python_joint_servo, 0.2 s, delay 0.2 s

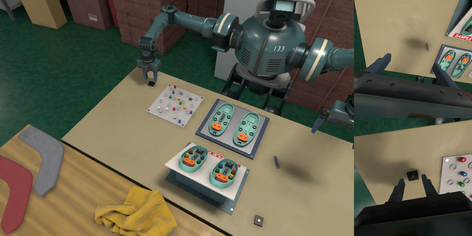R joints 82 94 -80 110 -88 92 8, 338 -476 43, -1 0 -100, -14 99 0, 44. L joints -31 139 39 78 130 -96 19, 471 342 271, -1 -1 -100, 0 -100 1, 110. Torso joints 262. Base. Camera 1094 148 897, -54 -33 -77, -52 86 -1
right.servo_j([1.432, 1.649, -1.395, 1.925, -1.543, 1.608, 0.135])
right.gripper.move(0.044)
left.servo_j([-0.533, 2.420, 0.677, 1.357, 2.278, -1.672, 0.328])
left.gripper.move(0.110)
torso.move(0.262)
base.move(0.000, 0.000, 0.000)

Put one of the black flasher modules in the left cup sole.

right.servo_j([1.386, 1.650, -1.432, 1.928, -1.568, 1.527, 0.135])
